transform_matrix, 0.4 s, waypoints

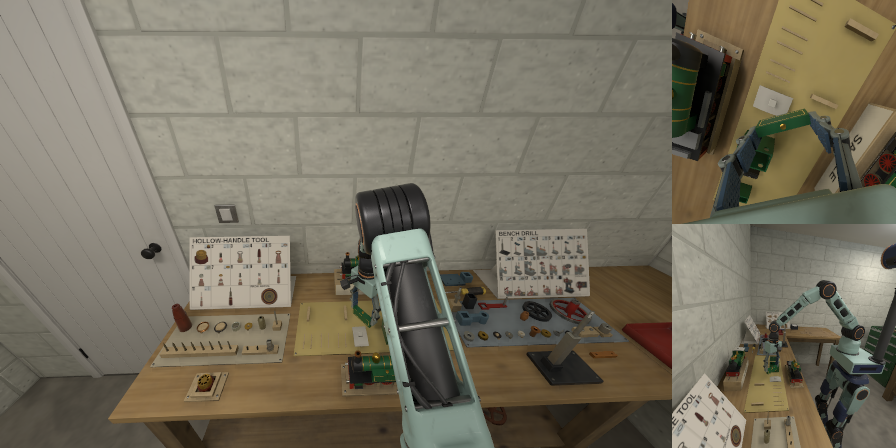R 564 15 101, 2 0 -100, 78 62 2, 83. Base. Camera 11 132 761, 88 -3 -48, -3 -100 0
matrix: -0.620 0.784 0.018 0.564 0.784 0.620 0.002 0.015 -0.010 0.016 -1.000 0.101; gripper: 0.083
base: 0.000 0.000 0.000

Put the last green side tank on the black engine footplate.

matrix: -0.950 0.311 0.004 0.482 0.311 0.950 0.000 -0.010 -0.004 0.001 -1.000 0.137; gripper: 0.072
base: 0.000 -0.001 0.000
